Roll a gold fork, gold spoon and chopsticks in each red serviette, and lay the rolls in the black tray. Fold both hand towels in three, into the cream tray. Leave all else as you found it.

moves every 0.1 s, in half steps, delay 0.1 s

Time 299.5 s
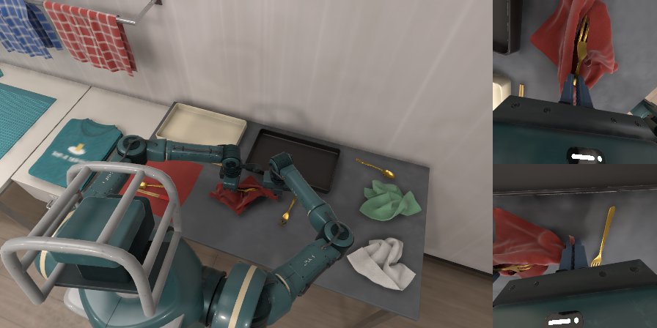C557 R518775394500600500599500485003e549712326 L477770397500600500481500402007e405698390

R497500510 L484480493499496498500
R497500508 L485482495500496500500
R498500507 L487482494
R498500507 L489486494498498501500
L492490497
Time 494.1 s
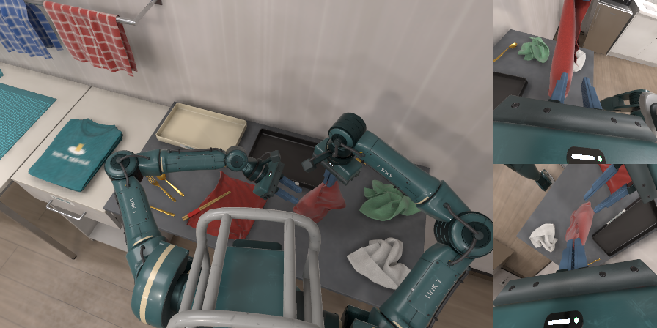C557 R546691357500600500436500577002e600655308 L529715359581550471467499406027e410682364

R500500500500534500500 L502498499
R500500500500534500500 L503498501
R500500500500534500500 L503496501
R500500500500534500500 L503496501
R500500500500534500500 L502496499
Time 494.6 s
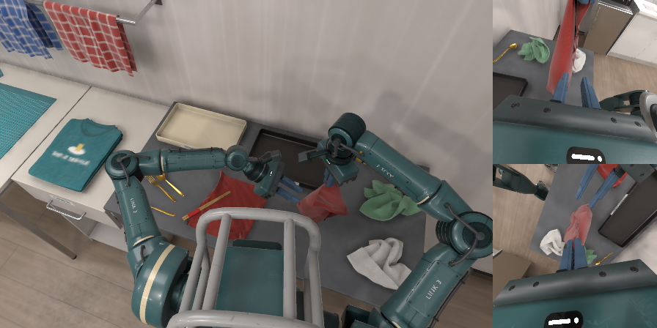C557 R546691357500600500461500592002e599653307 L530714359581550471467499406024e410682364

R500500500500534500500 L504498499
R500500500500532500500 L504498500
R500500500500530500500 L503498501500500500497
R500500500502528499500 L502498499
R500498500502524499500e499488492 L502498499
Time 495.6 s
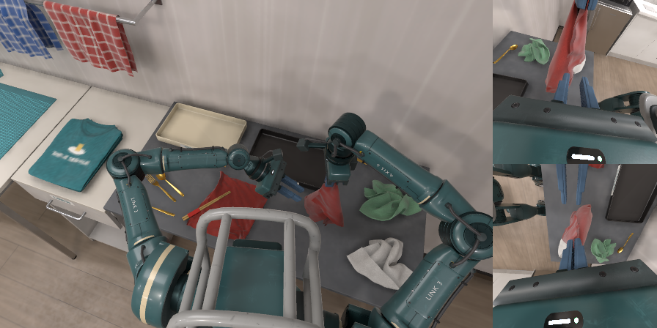C557 R546691357500600500503500600002e599651306 L531713359581550471467499406021e411681364

hold
R500500500500502500500 L504502500
L511506500
L515508500
L515510500
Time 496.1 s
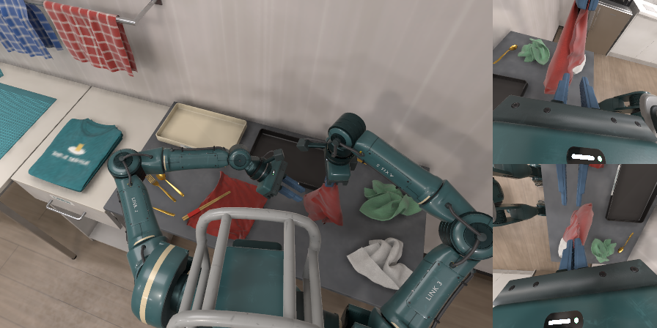C557 R546691357500600500504500600002e599651306 L532714359581550471467499406021e412681365

L517510500
L517510500
L516510498
L517510495
L517510495
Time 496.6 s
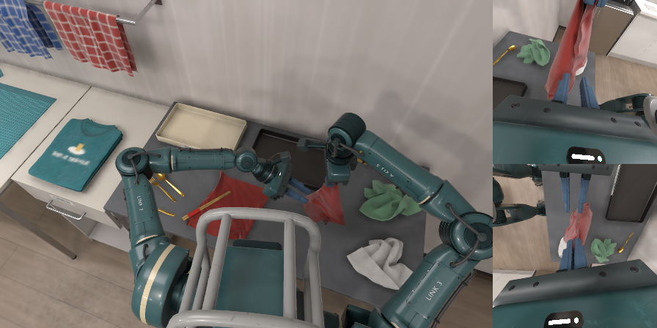C557 R546691357500600500504500600002e599650306 L537716359581550471467499406021e418682367

L517512495
L519512493e515494505
L519510493
L517508493
L511508496
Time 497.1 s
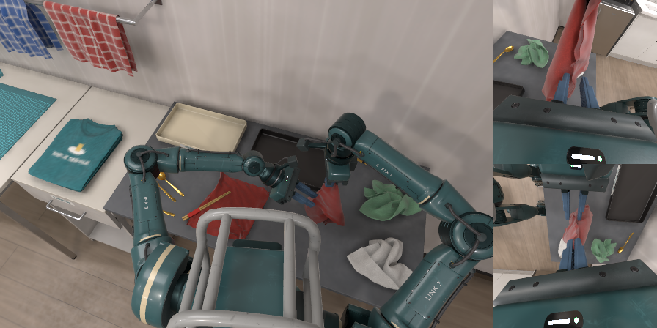C557 R546691357500600500504500600002e599651306 L541719357581550471467499406021e422682368

L506504498
hold
hold
L500500500500498500479
hold
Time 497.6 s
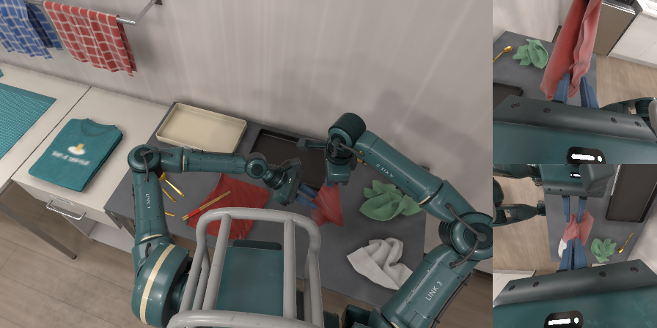C557 R546691357500600500504500600002e599651306 L543720357581550471467499406020e424682369

hold
hold
hold
hold
hold
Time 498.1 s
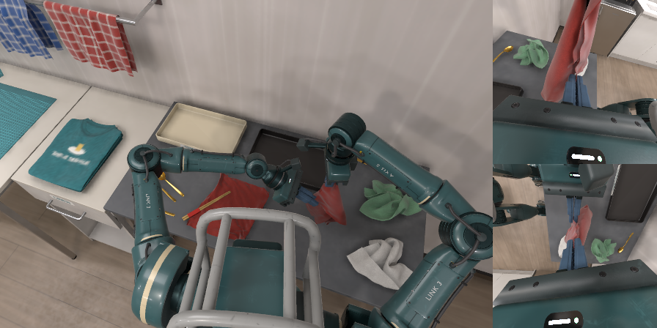C557 R546691357500600500504500600002e599651306 L543720357582550472468499405002e423682369

hold
hold
hold
hold
hold
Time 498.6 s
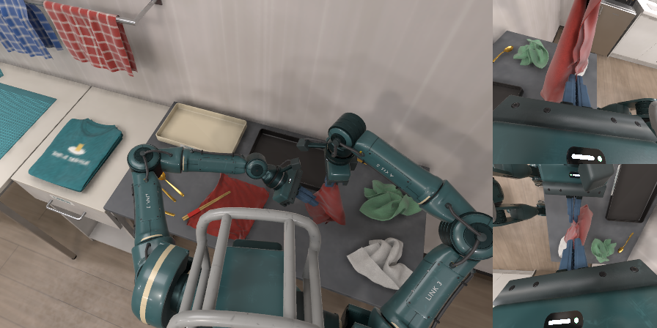C557 R546691357500600500504500600002e599651306 L543720357582550472468499405002e423682369

hold
hold
hold
hold
hold
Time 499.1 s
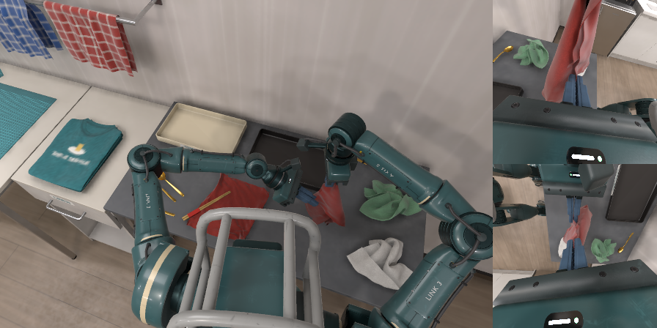C557 R546691357500600500504500600002e599651306 L543720357582550472468499405002e423682369

hold
hold
hold
hold
hold
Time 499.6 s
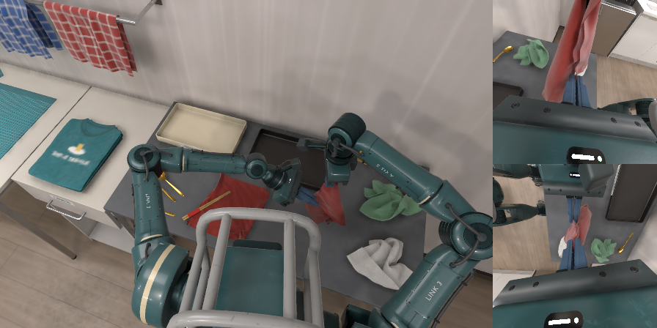C557 R546691357500600500504500600002e599651306 L543720357582550472468499405002e423682369

hold
hold
hold
hold
R502500499501504504500 L487486505501500504500
R502502499503510507500 L471470509504500509500
